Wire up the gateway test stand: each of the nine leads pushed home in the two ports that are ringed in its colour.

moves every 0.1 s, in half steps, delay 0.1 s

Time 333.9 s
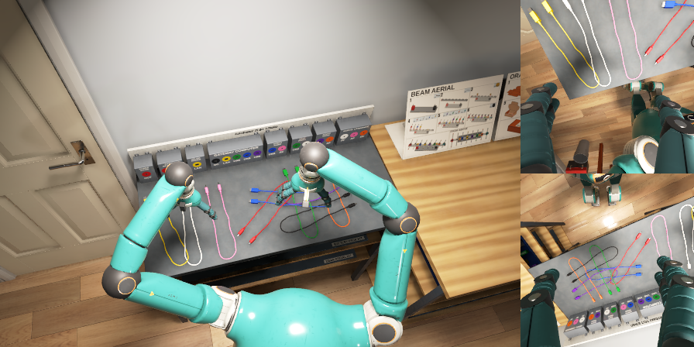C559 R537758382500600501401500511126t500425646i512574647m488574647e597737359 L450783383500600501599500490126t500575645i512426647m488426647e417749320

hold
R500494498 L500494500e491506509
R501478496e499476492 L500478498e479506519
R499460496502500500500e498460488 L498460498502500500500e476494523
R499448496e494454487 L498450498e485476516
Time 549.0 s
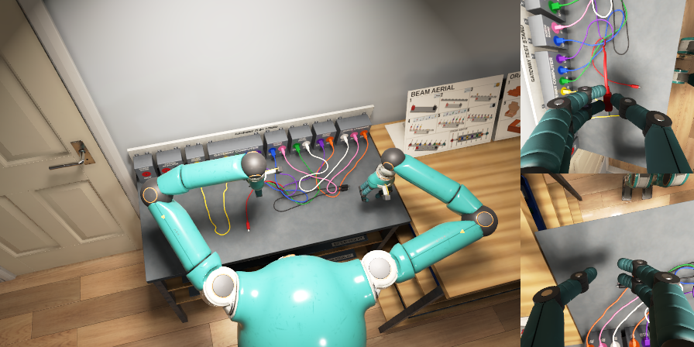C559 R607812416499600501401499489027t500478645i512522647m488522647e664760368 L502782412505594533512532406005t500513645i512490647m488490646e430753384

L501432508528550514500e489462468
L499430508528550516500t500483492i500514494m500513494e494470475
L499430508529548521500t500481491i500515493m500515493e495480483
L498430510531546521500t500479489i500517492m500516492
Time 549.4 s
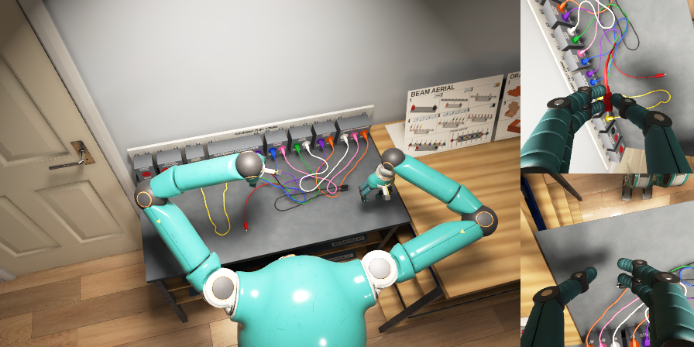C559 R607812416499600501401499489027t500478645i512522647m488522647e664760368 L502767415511587549473550418005t500513645i512490647m488490646e428746379

L501430508531546523500
L501428508531544525500
L501428508533540525500
L500426510532536527500
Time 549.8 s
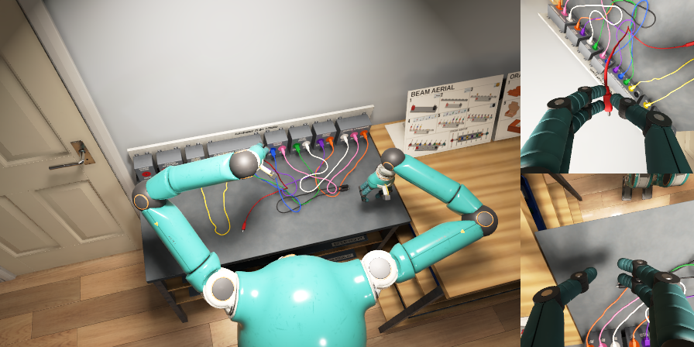C559 R607812416499600500401499489027t500478645i512522647m488522647e664759368 L502751417515576563439558445005t500512645i512491647m488490646e428743376

L498424510530534527500
L500424510528532529500
L500428510524528526500
L501436508521522521500e510478489
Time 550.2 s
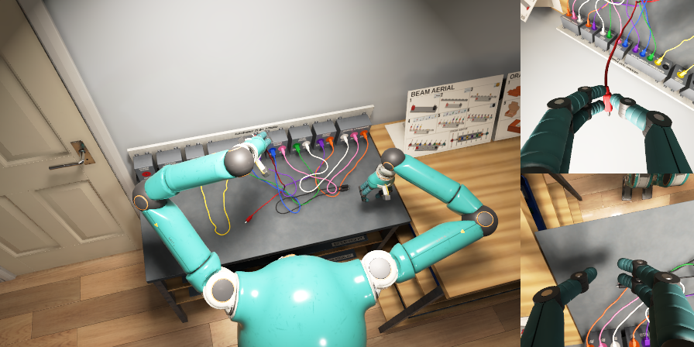C559 R607812416499600501401499489027t500478645i512522647m488522647e664759368 L502734419519564574417551477005t500512645i512491647m488490646e430739375

L499448506516516517500
L499462504512510512500
L499476504507506507500
L500490502
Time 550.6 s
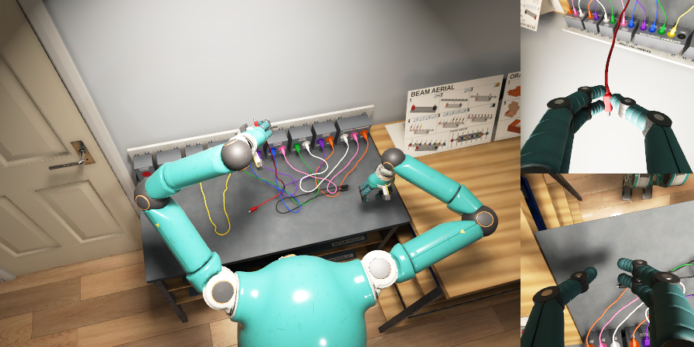C559 R607812416499600501401499489027t500478645i512522647m488522647e664759368 L502722421521558579409541494005t500512645i512491647m488490646e432735373

L500496500502500500500
L500500500502500500500
L500500500
hold
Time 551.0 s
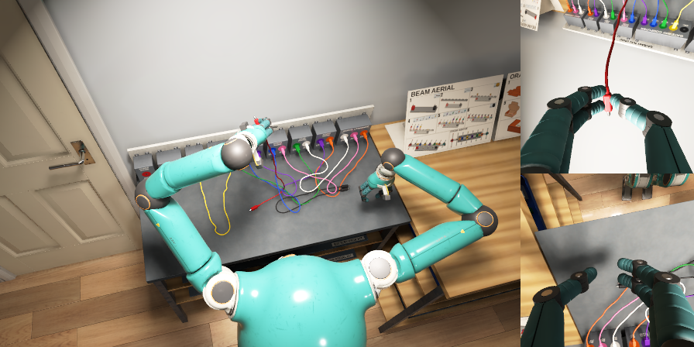C559 R607812416499600501401499489027t500478645i512522647m488522647e664759368 L502721421521557580408540495005t500512645i512491647m488490646e432735373

hold
hold
hold
hold
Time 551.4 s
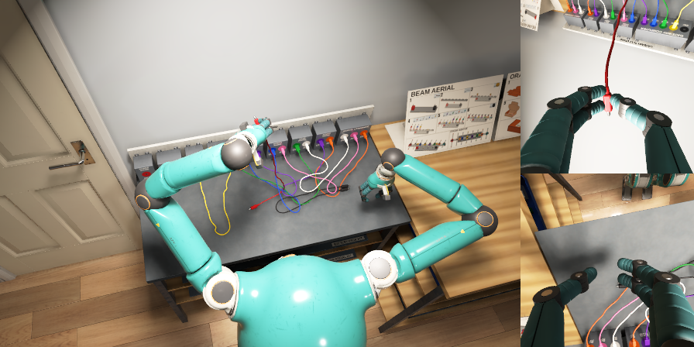C559 R607812416499600501401499489027t500478645i512522647m488522647e664759368 L502721421521557580409540495005t500512645i512491647m488490646e432735373

hold
hold
hold
hold
L500492500
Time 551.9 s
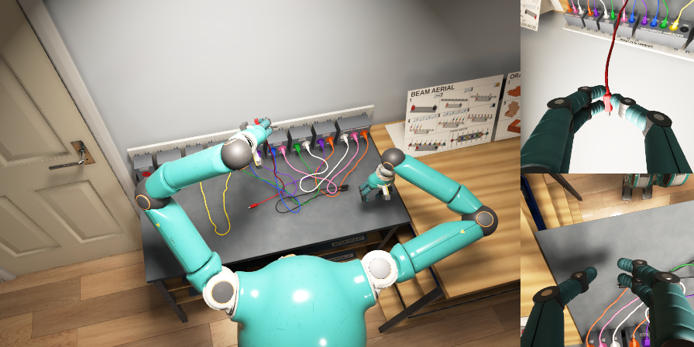C559 R607812416499600501401499489027t500478645i512522647m488522647e664759368 L502721421521557580409540495005t500512645i512491647m488490646e432735373

L500480500502500498500
L502466498507502497500
L502454498510502498500
L502444500512500498500
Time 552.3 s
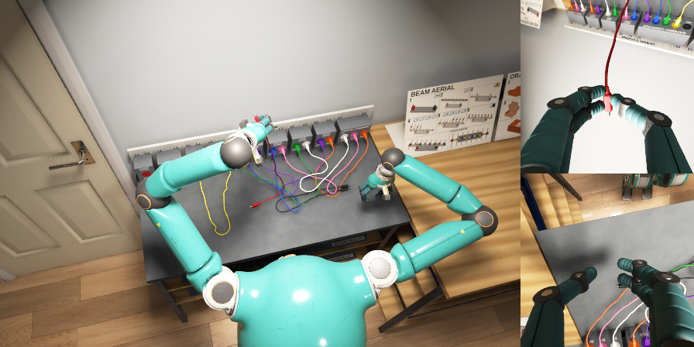C559 R607812416499600501401499489027t500478645i512522647m488522647e664759368 L502717421522555581409541497005t500512645i512491647m488490646e433734373

L502440500513500496500
L502438500513500496500
L502438498513500496500
L502438498513500496500
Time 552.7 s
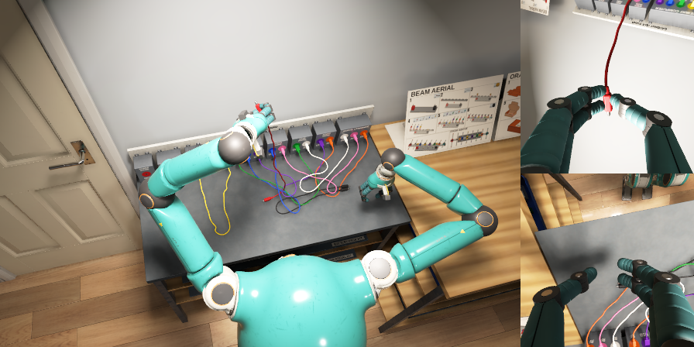C559 R607812416499600501401499489027t500478645i512522647m488522647e664759368 L502704421523547585410543501005t500512645i512491647m488490646e437730372

L502438500513500496500
L502438500513500496500e514478486
L502438500513500494500
L504438499515500494500
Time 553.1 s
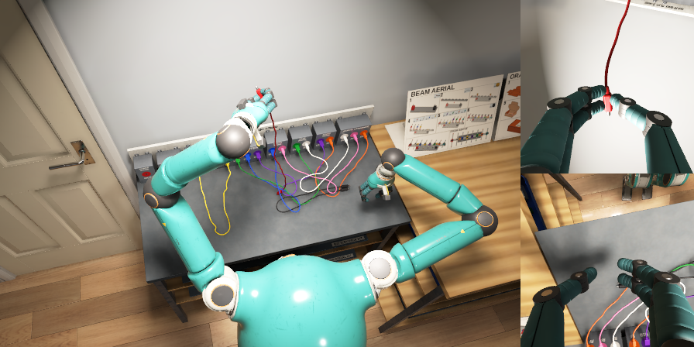C559 R607812416499600501401499489027t500478645i512522647m488522647e664759368 L503690422525538589411546505005t500512645i512491647m488490646e441725370

L504438501515500496500
L502436500513502496500
L502438500513502496500
L502442498513500496500
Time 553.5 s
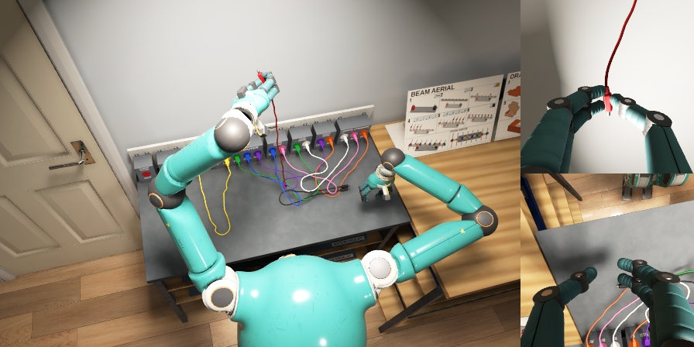C559 R607812416499600500401499489027t500478645i512522647m488522647e664759368 L504676422526529592413548510005t500512645i512491647m488490646e445720368

L502450498511500496500
L500462498509500497500
L500476500506500499500
L500488500
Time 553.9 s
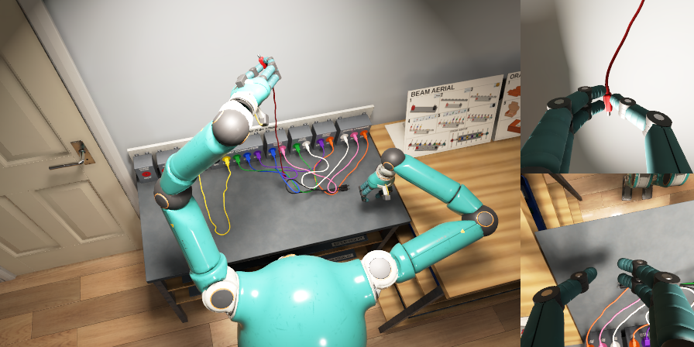C559 R607812416499600501401499489027t500478645i512522647m488522647e664759368 L504665422527521594414549514005t500512645i512491647m488490646e450717366

hold
hold
hold
hold
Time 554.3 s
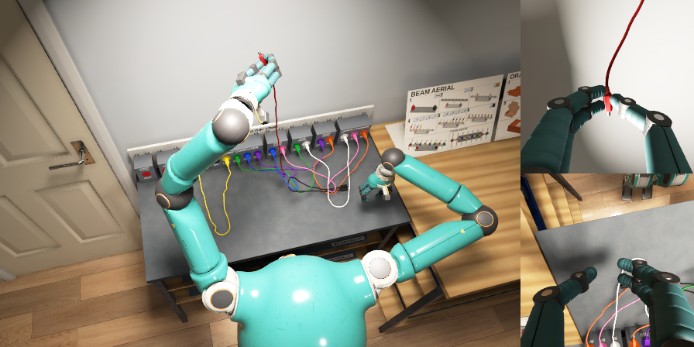C559 R607812416499600501401499489027t500478645i512522647m488522647e664759368 L504664422527520594414549515005t500512645i512491647m488490646e450716366

hold
L492500499500498500500
L482500497502496502500
L470502495501494508500
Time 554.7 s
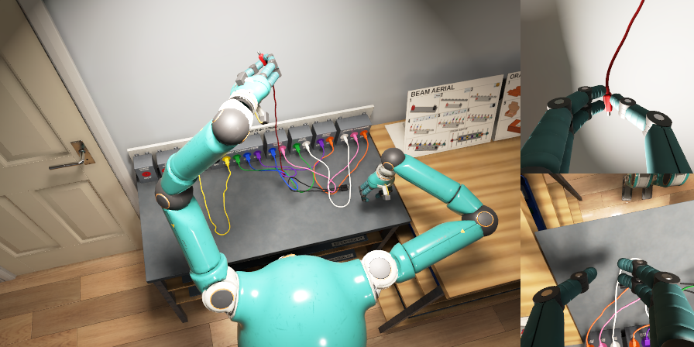C559 R607812416499600501401499489027t500478645i512522647m488522647e664759368 L504664422527520594414549514005t500512645i512491647m488490646e450717365

L458506496502490512500
L446506494502488514500e473502482
L434508492501484518500
L429506489501482520500
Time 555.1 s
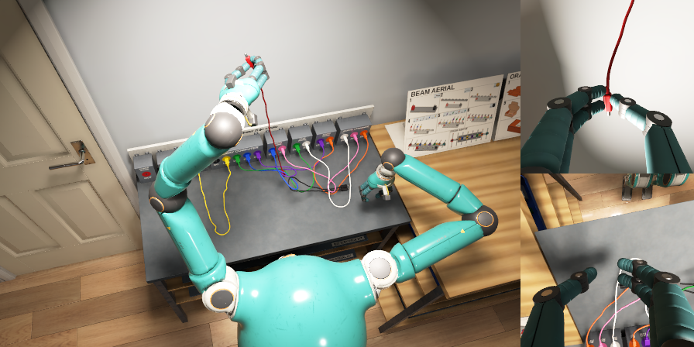C559 R607812416499600500401499489027t500478645i512522647m488522647e664759368 L495665421519520596409541509005t500512645i512491647m488490646e446717363

L427506489501482520500
L426508493501482522500
L426508493499482522500
L425508490497482522500
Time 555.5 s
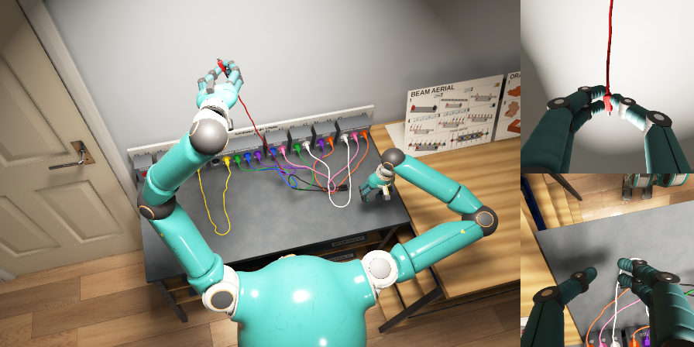C559 R607812416499600501401499489027t500478645i512522647m488522647e664759368 L478666419502521598404526497005t500512645i512491647m488490646e439718359

L427508491496482524500
L426506493496480524500e475506478
L426506493497480522500
L427506491495482521500
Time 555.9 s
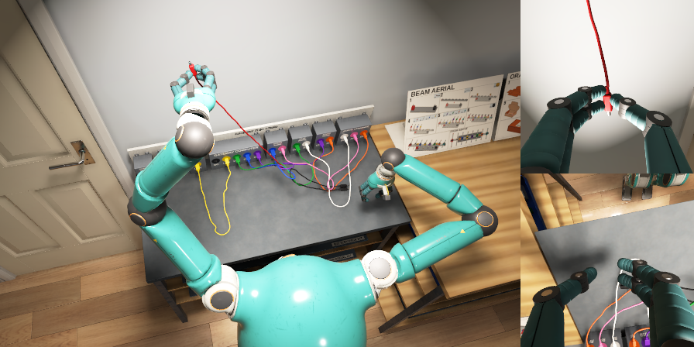C559 R607812416499600501401499489027t500478645i512522647m488522647e664759368 L462668417485523596402509483005t500512645i512490647m488490646e434720355

L427508491493482521500
L424508492493482521500
L424506492491482519500
L427506491491482519500
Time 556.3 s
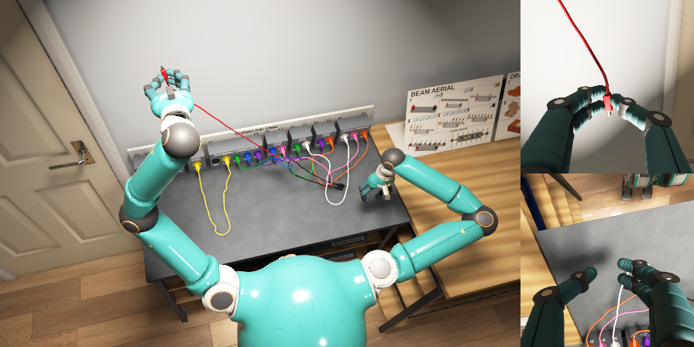C559 R607812416499600501401499489027t500478645i512522647m488522647e664759368 L445670415469524592405492470005t500512645i512490647m488490646e429722352

L431506489491484517500e484512498
L440506493492486515500
L452506497494490511500
L466504497497492508500
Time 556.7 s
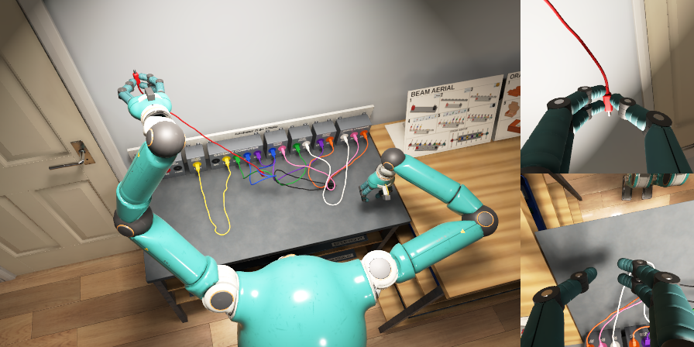C559 R607812416499600501401499489027t500478645i512522647m488522647e664759368 L430671412455525586411478460004t500512645i512490647m488490646e426724351

L480502497497494506500
L490500498
hold
L500500500
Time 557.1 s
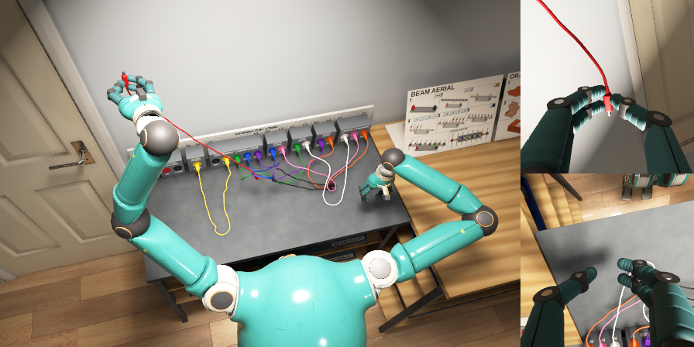C559 R607812416499600501401499489027t500478645i512522647m488522647e664759368 L424672412451525583414474457004t500512645i512490647m488490646e424725350

hold
hold
hold
hold
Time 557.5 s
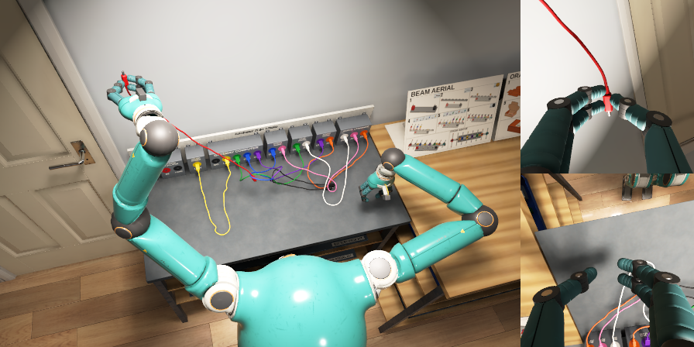C559 R607812416499600501401499489027t500478645i512522647m488522647e664759368 L424672412451525583414474457004t500512645i512490647m488490646e424725350

hold
hold
L496494499500500502500
L490488498501500504500
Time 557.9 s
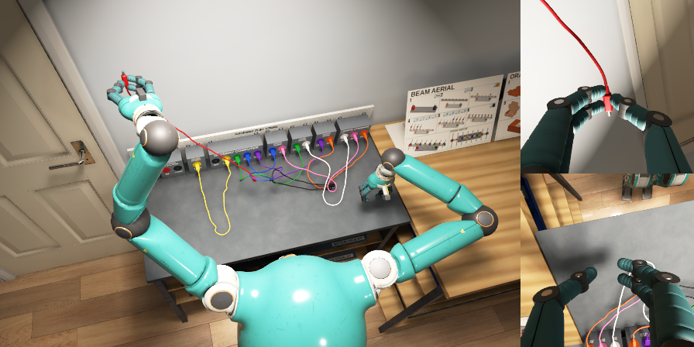C559 R607812416499600501401499489027t500478645i512522647m488522647e664759368 L424672412451525583414473457004t500512645i512490647m488490646e424725350

L484478498501498506500e511496508
L476470498503494509500e515492510
L474466500502494510500e515490508
L470462497502494510500e517488507
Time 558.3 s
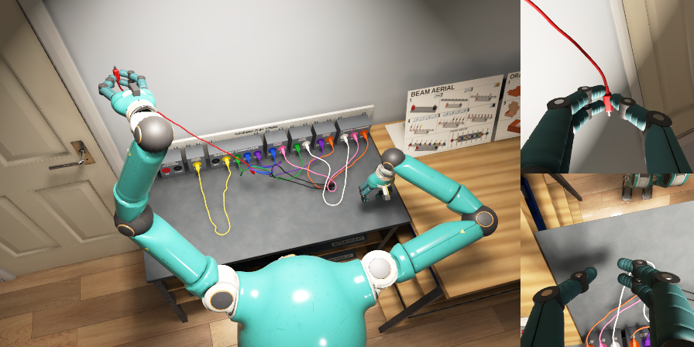C559 R607812416499600500401499489027t500478645i512522647m488522647e664760368 L420667412447521582416469455004t500512645i512490647m488490646e426724351

L470462497502494510500e519490511
L470460495504494511500e519490509
L472462498502494510500e521488509
L472468498500494510500e523488508
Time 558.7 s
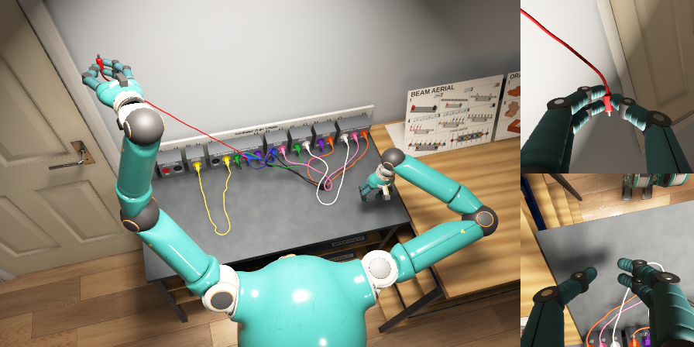C559 R607812416499600500401499489027t500478645i512522647m488522647e664759368 L414658411443516580421464451004t500512645i512490647m488490646e430721353

L480476497e518488503
L486482498501496504500
hold
L498498500500498502500
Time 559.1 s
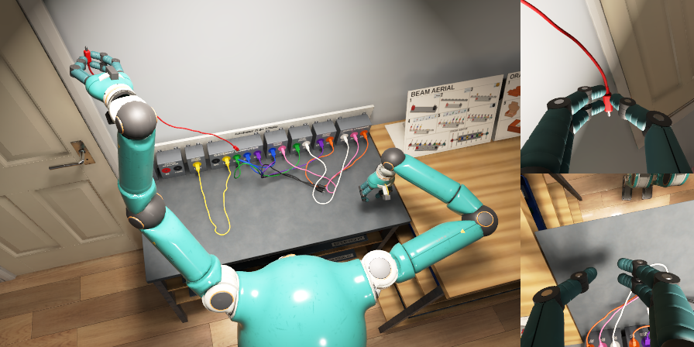C559 R607812416499600501401499489027t500478645i512522647m488522647e664759368 L410654410440514579424461449004t500512645i512490647m488490646e434719354

hold
hold
hold
hold
